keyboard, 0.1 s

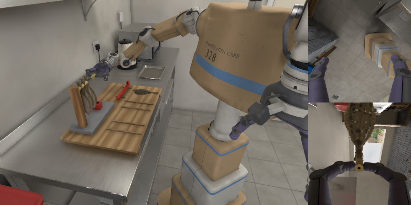R -290 382 821, -22 1 -98, 98 0 -22, 12, tips 0 -15 130, 0 13 130. L 202 263 222, 0 100 0, -45 0 89, 126, tips 0 75 146, 0 -74 147. Base. Camera 1531, 0 54 84, 100 -1 0

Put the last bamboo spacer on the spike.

R> a2 s4 x12
